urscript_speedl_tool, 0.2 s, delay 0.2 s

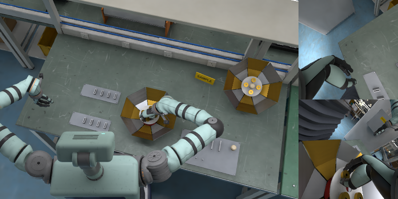R -30 1607 608, 1 100 1, -100 1 0, 17, tips 13 25 104, 21 55 105, 5 55 105. L -543 1501 661, 60 80 -1, 80 -59 15, 16, tips 13 -25 105, 20 -54 105, 6 -54 106. Base. Camera 1718, -1 91 41, 100 1 0

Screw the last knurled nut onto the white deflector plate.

speedl(in_tool([0.007, 0.007, 0.001, 0.00, 0.04, 1.49]), a=5) # right
rq_move(246) # right
set_thumb([0.000, 0.000, 0.000]) # right
set_index([0.000, 0.000, 0.000]) # right
set_middle([0.000, 0.000, 0.000]) # right
speedl(in_tool([0.003, -0.002, 0.000, 0.00, 0.00, 0.00]), a=5) # left
rq_move(202) # left
set_thumb([0.000, 0.000, 0.000]) # left
set_index([0.000, 0.000, 0.000]) # left
set_middle([0.000, 0.000, 0.000]) # left
set_base([0.000, 0.000, 0.00])
